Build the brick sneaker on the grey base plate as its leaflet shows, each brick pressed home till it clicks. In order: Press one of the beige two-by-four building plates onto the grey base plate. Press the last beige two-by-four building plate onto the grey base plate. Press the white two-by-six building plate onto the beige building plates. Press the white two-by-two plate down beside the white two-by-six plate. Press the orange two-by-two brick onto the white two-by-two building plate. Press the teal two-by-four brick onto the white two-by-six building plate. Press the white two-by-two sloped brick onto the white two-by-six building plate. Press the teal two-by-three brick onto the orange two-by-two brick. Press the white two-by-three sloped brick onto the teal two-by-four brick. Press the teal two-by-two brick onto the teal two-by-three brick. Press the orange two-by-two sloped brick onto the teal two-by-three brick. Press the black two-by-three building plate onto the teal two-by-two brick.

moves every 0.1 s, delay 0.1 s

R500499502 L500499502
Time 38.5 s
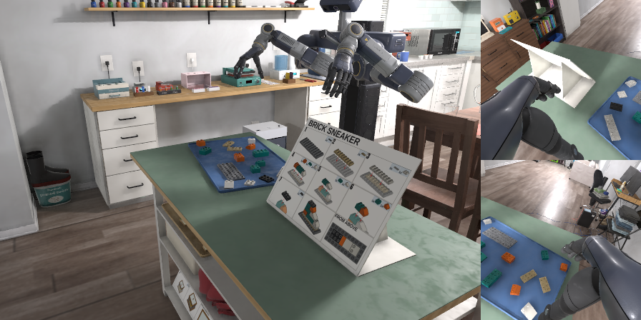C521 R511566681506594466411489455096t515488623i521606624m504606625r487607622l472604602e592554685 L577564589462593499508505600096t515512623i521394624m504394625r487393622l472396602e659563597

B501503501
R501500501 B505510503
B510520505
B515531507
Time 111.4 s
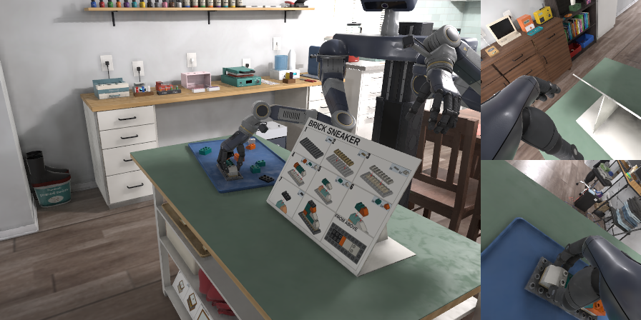C521 R492633575499600500405499469025t515528624i524568625m507567625r490542556l478542551e591598590 L614564482463593493492505600096t515512623i521394624m504394625r487393622l472396602e693563502

R500502501t501511497i499495499m499494498
R500500501t500499500i500501500m500501500r500499500
R500496502t500499500i500502500m501502500r500499500
R499485506499501500500t500498500i500503500m501503500
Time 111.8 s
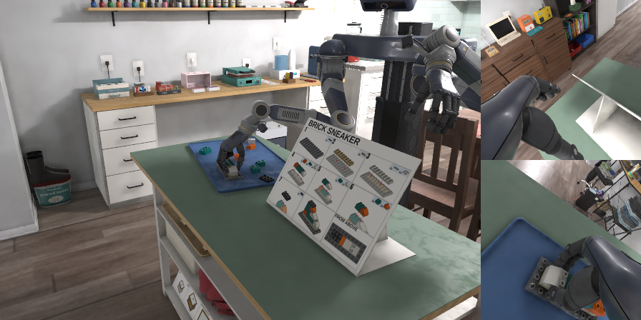C521 R492633575500600500405500469029t515525624i524569625m507569625r490542556l478542551e591598589 L613564482463593493492504600096t515512623i521394624m504394625r487393622l472396602e693563502

R496474511497503502500t500497500i500504500m500504500
R491469524492508506500t500493500i500506500m500505500r500500503l501498502
R486470537487513510500t500495500i500503500m499503500r500499504l500499503e498498499
R482477546485515511500t500498500r500499507l501498506e496502501
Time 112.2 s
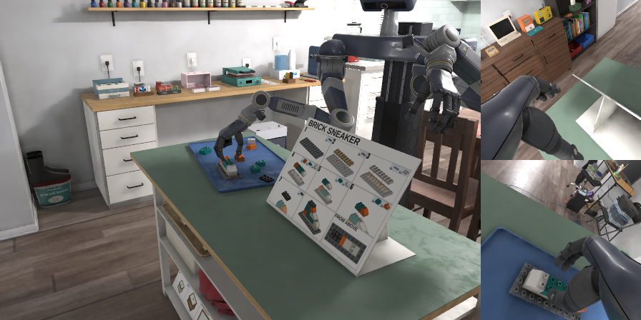C521 R489622582494599492403492478039t515520624i524574625m507574625r490542558l479541552e590596588 L613564482463593493492505600096t515512623i521394624m504394625r487393622l472396602e693563502

R480484549485516510500i500499500e491504503
R478490551487517508500r500500504l500500503
R477495552489518505500r500500502l500500502
R477499551491518501500r500500502l500500502
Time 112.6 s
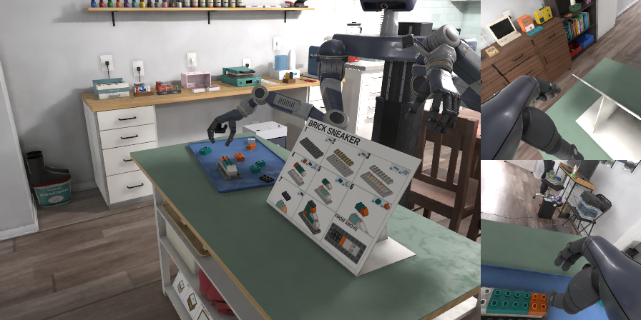C521 R479615603476594476403477506040t515520624i524574625m506574625r490541564l479540558e586597589 L613564482463593493492505600096t515512623i521394624m504394625r487393622l472396602e693563502

R477503550492517498500e467490501
R477508549493517494500e461484502
R477513549495517490500e457482506
R478520546496517488500e458484510
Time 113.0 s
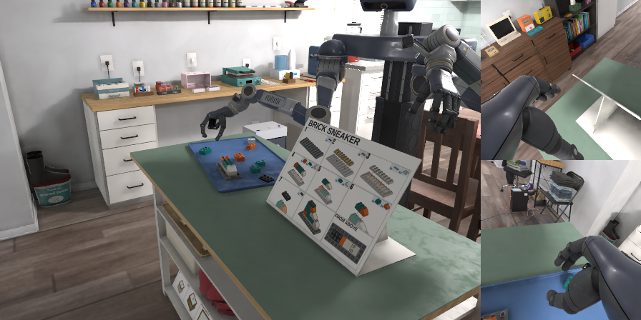C521 R468618625474592472407485534040t515520624i524574625m506574625r490541566l479539559e571593590 L613564482463593493492505600096t515512623i521394624m504394625r487393622l472396602e693563502

R481527540496516488500e463488513
R488527526498510492500
R495523513500504497500
R499513505
